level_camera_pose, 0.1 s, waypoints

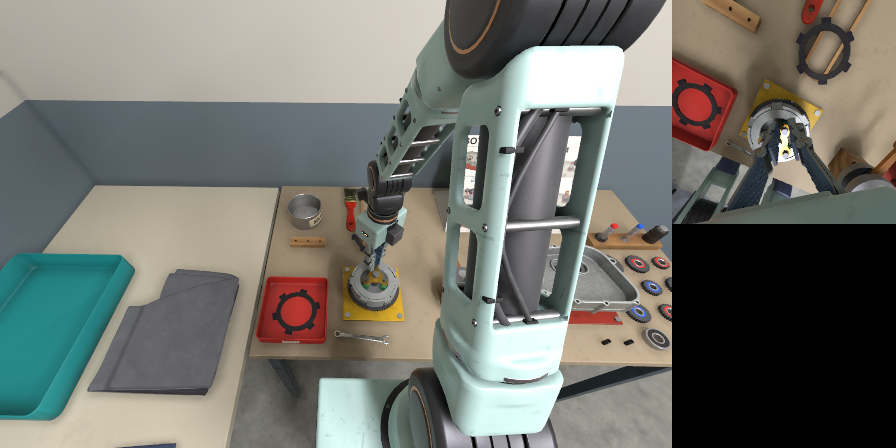R 96 633 399, 0 100 0, 74 0 67, 16. Base. Camera 752, 0 77 63, 100 0 0
R524658350500600500574500567016 B500500500

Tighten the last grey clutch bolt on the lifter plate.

R524658349500600500552500585016 B500499500
